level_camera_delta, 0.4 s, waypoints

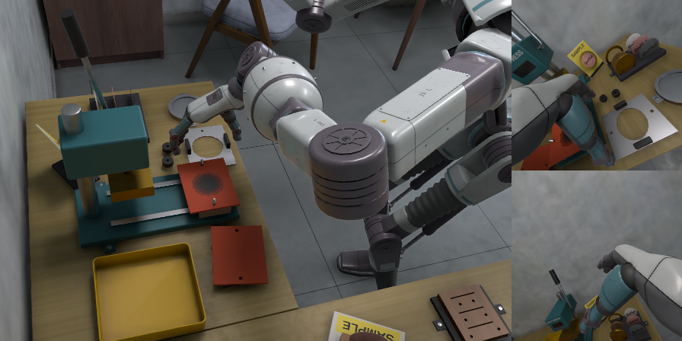R -111 586 1176, -21 40 -89, -96 -25 11, 119, tips 21 -14 152, 30 130 154, 6 130 155. L -37 928 948, 1 100 0, 96 -1 29, 119, tips 22 19 149, 30 -133 152, 6 -135 152. Camera 1017, 7 73 68, 100 -9 0

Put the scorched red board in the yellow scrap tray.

R500500500500500500500 L503505408500500500500t500500500i500496498m500500500
